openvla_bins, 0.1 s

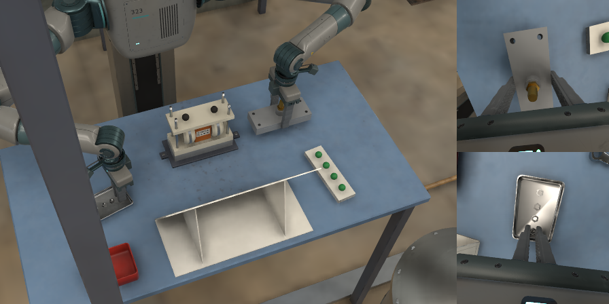R -320 127 1782, -4 59 80, -56 -68 48, 12. L 164 -120 1939, -4 59 81, 37 76 -53, 75. Base. Camera 2420, 3 -59 -81

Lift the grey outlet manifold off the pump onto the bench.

128 128 128 128 128 128 14 127 131 132 128 128 128 100 128 128 128
